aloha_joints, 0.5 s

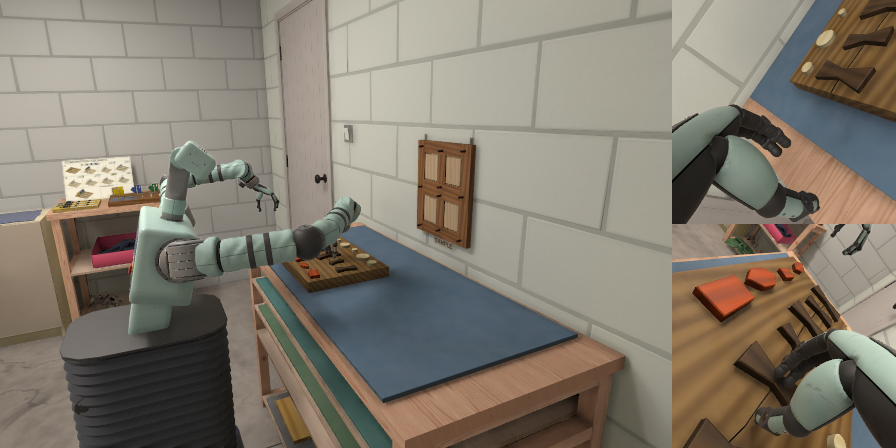R joints 103 42 -71 69 144 -80 -28, 594 -12 69, 0 2 -100, -9 100 2, 33, tips 12 17 104, 18 62 104, 3 62 104. L joints 120 116 -96 104 127 -70 16, 492 457 145, 0 0 -100, -97 25 0, 50, tips 13 -8 104, 17 -71 106, 3 -71 105. Torso joints 141. Base. Camera 58 -1338 568, 37 89 -27, 92 -40 -3
[2.090, 2.032, -1.673, 1.821, 2.222, -1.213, 0.280, 0.62, 0.013, -0.008, 0.104, 0.017, -0.071, 0.106, 0.003, -0.071, 0.105, 1.793, 0.735, -1.233, 1.202, 2.520, -1.403, -0.490, 0.40, 0.012, 0.017, 0.104, 0.018, 0.062, 0.104, 0.003, 0.062, 0.104, 0.141, 0.000, 0.000, 0.000]

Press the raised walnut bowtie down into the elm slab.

[2.093, 2.035, -1.668, 1.821, 2.225, -1.220, 0.282, 0.63, 0.013, -0.008, 0.104, 0.018, -0.071, 0.106, 0.003, -0.071, 0.105, 1.855, 0.743, -1.275, 1.189, 2.569, -1.431, -0.475, 0.62, 0.012, 0.008, 0.104, 0.017, 0.074, 0.105, 0.004, 0.075, 0.105, 0.140, 0.000, 0.000, 0.000]
